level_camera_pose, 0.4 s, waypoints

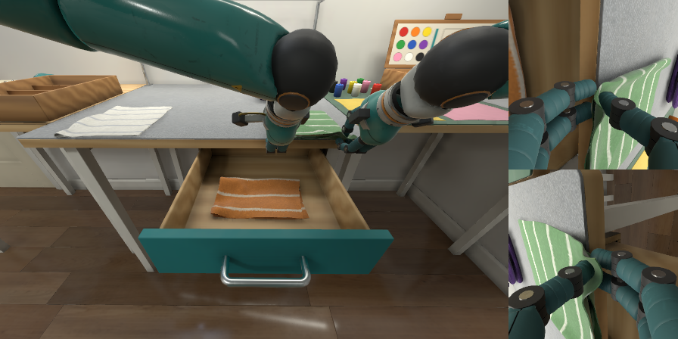R 211 182 387, -1 67 74, -1 74 -67, 0, tips 0 -7 146, 12 6 147, -12 6 147. L 46 181 389, -1 66 75, 0 -75 66, 0, tips 0 12 145, 12 -6 146, -12 -5 147. Base. Head 0 35. Camera 976, 0 57 82, 100 0 0
R553545347499567574499574433000t500500500i500500500m500500500 L511545347499566575500425566000t500500500i500500500m500500500 B500500500 E500500

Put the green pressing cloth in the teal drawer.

R553545344499567574499574433000t500518491i500486493m500486493 L511545345499566575500425566000t500484493i500512494m500512494
